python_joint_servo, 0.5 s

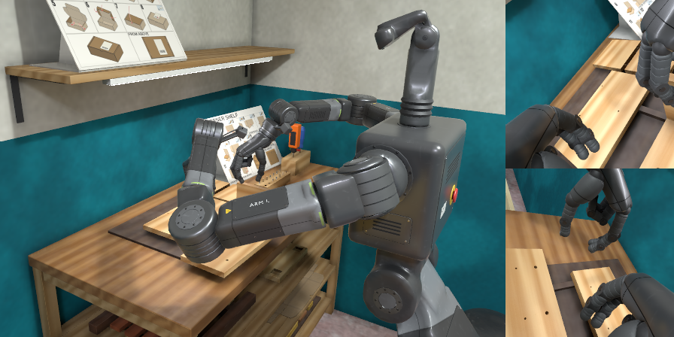R joints 93 44 -88 109 80 -57 24, 471 -80 215, -4 3 -100, 70 71 -1, 36, tips 15 21 124, 23 73 125, 6 73 125, -10 40 66, -22 39 60. L joints 67 32 -54 101 60 -78 32, 519 64 218, -7 -14 -99, -88 47 -1, 37, tips 15 -21 125, 24 -72 125, 6 -73 126, -10 -40 66, -21 -39 60. Torso joints 315. Base. Camera -202 961 689, 51 -79 -34, -84 -55 3
right.servo_j([1.616, 0.761, -1.544, 1.894, 1.399, -0.996, 0.416])
right.gripper.move(0.036)
right.move_thumb(0.015, 0.021, 0.124)
right.move_index(0.023, 0.073, 0.125)
right.move_middle(0.006, 0.073, 0.125)
right.move_ring(-0.010, 0.040, 0.066)
right.move_little(-0.022, 0.039, 0.060)
left.servo_j([1.174, 0.553, -0.948, 1.759, 1.055, -1.359, 0.559])
left.gripper.move(0.037)
left.move_thumb(0.015, -0.021, 0.125)
left.move_index(0.024, -0.072, 0.125)
left.move_middle(0.006, -0.073, 0.126)
left.move_ring(-0.010, -0.040, 0.066)
left.move_little(-0.021, -0.039, 0.060)
torso.move(0.315)
base.move(0.000, 0.000, 0.000)

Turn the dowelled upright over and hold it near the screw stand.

right.servo_j([1.646, 0.641, -1.557, 1.853, 1.181, -1.143, 0.918])
right.gripper.move(0.038)
right.move_thumb(0.015, 0.020, 0.124)
right.move_little(-0.021, 0.039, 0.059)
left.servo_j([1.155, 0.653, -0.907, 1.803, 0.978, -1.474, 0.869])
left.gripper.move(0.038)
left.move_thumb(0.015, -0.020, 0.125)
left.move_index(0.024, -0.073, 0.125)
left.move_middle(0.006, -0.074, 0.126)
torso.move(0.313)
